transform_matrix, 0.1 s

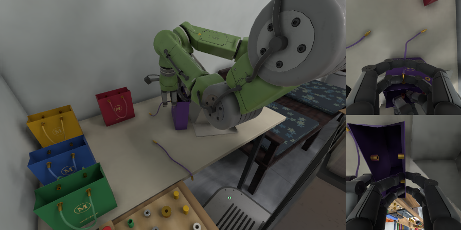R 406 20 140, -26 17 -95, -57 -82 1, 0, tips 18 -4 145, 18 8 146, -18 9 146, -18 -3 145. L 451 85 128, 15 -9 -98, 81 -57 17, 0, tips 19 7 132, 18 -5 131, -18 -8 130, -18 10 131. Base. Camera -17 477 509, 60 -54 -59, -67 -74 -2
right matrix: 0.779 -0.573 -0.256 0.406 -0.546 -0.819 0.173 0.020 -0.309 0.005 -0.951 0.140; gripper: 0.000; thumb: 0.018 -0.004 0.145; index: 0.018 0.008 0.146; middle: -0.018 0.009 0.146; ring: -0.018 -0.003 0.145
left matrix: 0.574 0.806 0.146 0.451 0.819 -0.566 -0.093 0.085 0.008 0.172 -0.985 0.128; gripper: 0.000; thumb: 0.019 0.007 0.132; index: 0.018 -0.005 0.131; middle: -0.018 -0.008 0.130; ring: -0.018 0.010 0.131
base: 0.000 0.000 0.000

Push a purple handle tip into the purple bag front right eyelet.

right matrix: 0.780 -0.572 -0.254 0.408 -0.543 -0.820 0.178 0.023 -0.310 -0.001 -0.951 0.141; thumb: 0.018 0.008 0.139; index: 0.018 -0.014 0.135; middle: -0.018 -0.014 0.134; ring: -0.018 0.014 0.135
left matrix: 0.575 0.806 0.139 0.444 0.818 -0.567 -0.096 0.076 0.001 0.169 -0.986 0.127; thumb: 0.018 -0.016 0.110; index: 0.018 0.028 0.098; middle: -0.018 0.024 0.100; ring: -0.018 -0.023 0.101
